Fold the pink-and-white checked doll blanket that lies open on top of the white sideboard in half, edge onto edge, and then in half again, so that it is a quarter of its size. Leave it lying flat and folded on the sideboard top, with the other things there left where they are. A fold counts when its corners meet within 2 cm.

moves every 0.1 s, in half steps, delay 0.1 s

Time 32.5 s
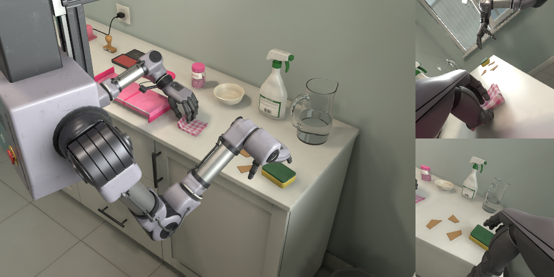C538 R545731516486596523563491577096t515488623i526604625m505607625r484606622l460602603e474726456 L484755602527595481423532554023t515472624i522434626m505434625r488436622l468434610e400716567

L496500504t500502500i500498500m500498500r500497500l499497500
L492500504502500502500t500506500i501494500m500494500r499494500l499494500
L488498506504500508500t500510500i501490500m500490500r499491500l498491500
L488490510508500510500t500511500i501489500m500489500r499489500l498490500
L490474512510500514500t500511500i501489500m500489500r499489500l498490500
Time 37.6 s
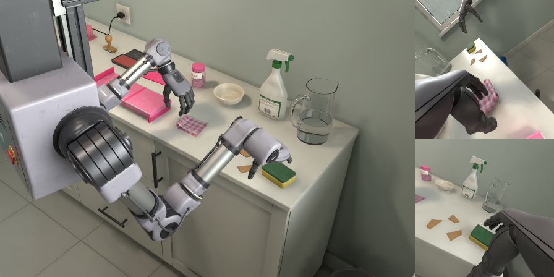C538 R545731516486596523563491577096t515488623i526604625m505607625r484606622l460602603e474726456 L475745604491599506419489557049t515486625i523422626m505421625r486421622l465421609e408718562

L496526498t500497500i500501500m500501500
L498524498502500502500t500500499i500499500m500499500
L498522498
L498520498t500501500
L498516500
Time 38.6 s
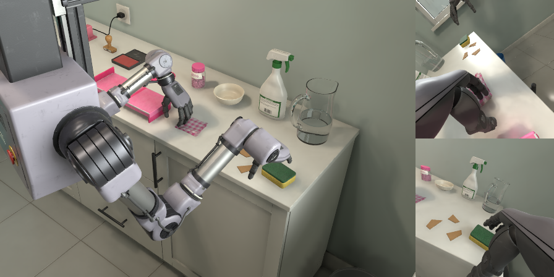C538 R545731516486596523563491577096t515488623i526604625m505607625r484606622l460602603e474726456 L473755603489599508419486557047t515485624i523423625m505422625r486422622l465421609e407720559

hold
hold
L500486500
L500472500t500501500i500497500m500499500r500498500l500498500
L502454502498500498500t500505500i501494500m500495500r500495500l499496500
L508440504496500496500t500508500i501492500m500492500r499492500l498492500
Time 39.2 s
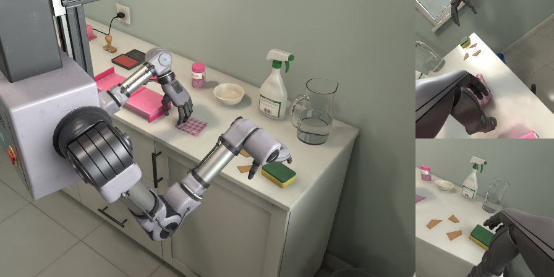C538 R545731516486596523563491577096t515488623i526604625m505607625r484606622l460602603e474726456 L473753603489599508419486557048t515485624i523423625m505422625r486422622l465421609e407720559

L516430510496500492500t500511500i501490500m500490500r499490500
L522428514492500490500t500511500i501490500m500489500r499489500l499493499
L526432518490500486500t500511500i501489500m500489500r499489500l499493498
L526446518490500486500t500511500i501489500m500489500r499489500l498492497
L520468512492500490500t500511499m500489500r499489500l498490496
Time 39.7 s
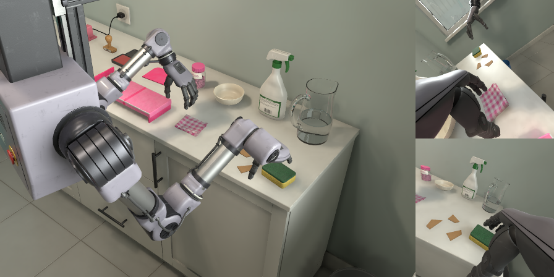C538 R545731516486596523563491577096t515488623i526604625m505607625r484606622l460602603e474726456 L478734606497600503419496558078t515499625i525407626m505407625r485406622l463410608e409713567

L514488508494500492500t500509499i501492499m500490500r499491500l498491496
L508498504
hold
L500500500
hold
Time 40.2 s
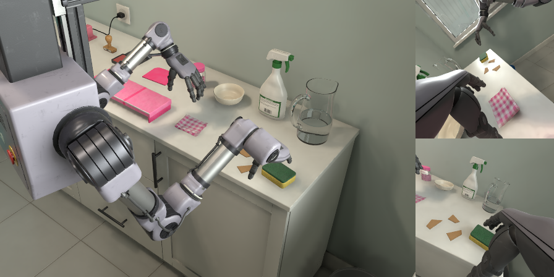C538 R545731516486596523563491577096t515488623i526604625m505607625r484606622l460602603e474726456 L482730607503600498419504558096t515512623i526394624m505394626r484394622l460398603e411710571

hold
hold
hold
hold
hold
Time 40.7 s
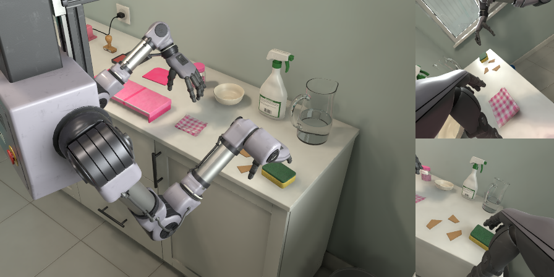C538 R545731516486596523563491577096t515488623i526604625m505607625r484606622l460602603e474726456 L482730607503600498418504558096t515512623i526394624m505393626r484394622l460398603e410710571

hold
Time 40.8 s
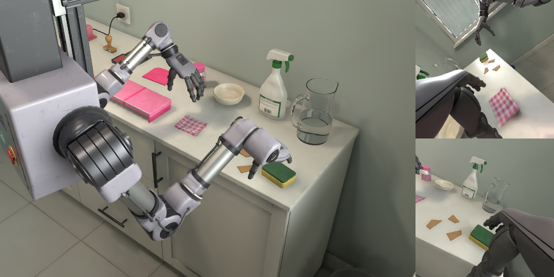C538 R545731516486596523563491577096t515488623i526604625m505607625r484606622l460602603e474726456 L482730607503600498418504558096t515512623i526394624m505393626r484394622l460398603e410710571

hold
hold
hold
hold
hold
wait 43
done
